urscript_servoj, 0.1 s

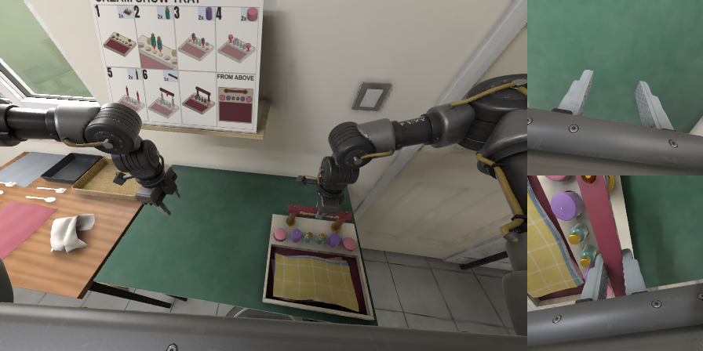R joints 100 24 -115 119 -68 -1 98, 441 -170 912, 0 0 -100, 100 -9 0, 19. L joints 108 48 -117 126 -72 2 69, 425 322 951, 0 0 -100, 99 -10 0, 55. Torso joints 751. Base. Head 3 49. Camera 129 4 1444, 66 3 -75, 5 -100 0
servoj([1.7501, 0.4112, -2.0016, 2.0742, -1.1796, -0.0224, 1.7083]) # right
rq_move(211) # right
servoj([1.8887, 0.8445, -2.0473, 2.1975, -1.2615, 0.0349, 1.2056]) # left
rq_move(127) # left
set_torso([0.751])
set_base([0.000, 0.000, 0.0000])
set_head([0.0500, 0.8488])

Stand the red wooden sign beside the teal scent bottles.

servoj([1.7533, 0.4090, -1.9987, 2.0759, -1.1832, -0.0187, 1.7121]) # right
rq_move(255) # right
servoj([1.8892, 0.8456, -2.0473, 2.1988, -1.2617, 0.0348, 1.2058]) # left
